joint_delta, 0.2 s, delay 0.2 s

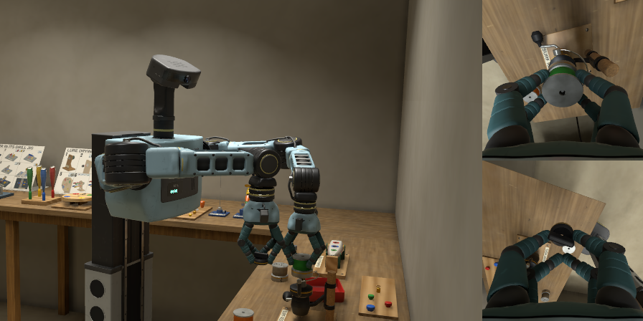R joints 108 50 -102 101 -79 89 20, 481 -210 245, 0 1 -100, -86 -51 0, 25, tips 18 -22 131, 19 20 130, -19 6 126, -19 -6 126. L joints 97 14 -101 80 -82 82 64, 502 20 179, 0 1 -100, 100 1 0, 34, tips 19 25 130, 19 -25 130, -19 -25 131, -19 25 131. Torso joints 743. Base. Camera 999 -1328 614, -45 88 -12, 89 46 3

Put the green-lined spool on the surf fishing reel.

R498497499496500499498485t500516495i499475488m500492497r500508497 L489495478495496474498485t500485495i500522492m500523492r500478493 B500500500
